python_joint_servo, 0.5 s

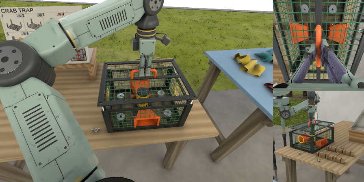R joints -22 114 74 97 64 102 28, 629 -246 234, 0 0 -100, -95 32 0, 11. Torso joints 617. Base. Head -24 44. Camera 231 -33 551, 66 -29 -69, -41 -91 0
arm.servo_j([-0.392, 1.985, 1.284, 1.690, 1.118, 1.781, 0.485])
arm.gripper.move(0.011)
torso.move(0.617)
base.move(0.000, 0.000, 0.000)
head.move(-0.420, 0.766)

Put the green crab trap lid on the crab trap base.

arm.servo_j([-0.400, 1.972, 1.287, 1.712, 1.130, 1.759, 0.477])
arm.gripper.move(0.000)
head.move(-0.422, 0.766)
